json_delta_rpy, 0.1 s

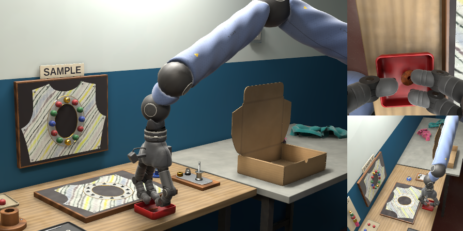R 714 321 29, 0 0 -100, 92 -39 0, 14, tips 0 -21 159, 15 17 161, -15 15 161. Camera 10 1419 526, 50 -84 -19, -86 -51 2

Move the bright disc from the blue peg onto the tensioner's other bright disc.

{"arm": {"position": {"x": 3.3, "y": -5.1, "z": 18.3}, "grip": 0.21, "thumb": {"thumb_x": 0.0, "thumb_y": -1.3, "thumb_z": 0.1}, "index": {"index_x": 0.0, "index_y": 2.3, "index_z": 0.0}, "middle": {"middle_x": 0.0, "middle_y": 2.3, "middle_z": 0.0}}}
